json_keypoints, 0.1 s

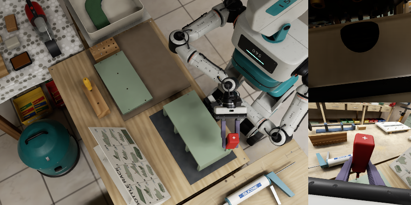R 489 195 243, 56 65 -51, 76 -65 1, 42. L 488 -38 58, 98 -21 0, 21 98 0, 16. Base. Camera 937 314 1628, -22 -32 -92, -75 66 -5
{"right": {"points": [420.9, 117.9, 304.3, 465.2, 215.6, 242.4, 511.9, 175.2, 242.8]}, "left": {"points": [370.6, -11.8, 58.0, 491.6, -20.1, 58.5, 484.0, -55.0, 58.4]}, "base": [0.0, 0.0, 0.000]}

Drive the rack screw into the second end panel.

{"right": {"points": [422.5, 121.1, 289.1, 471.7, 213.3, 224.8, 509.8, 178.5, 224.8]}, "left": {"points": [370.9, -11.9, 58.9, 490.2, -27.6, 59.5, 486.0, -47.1, 59.5]}}
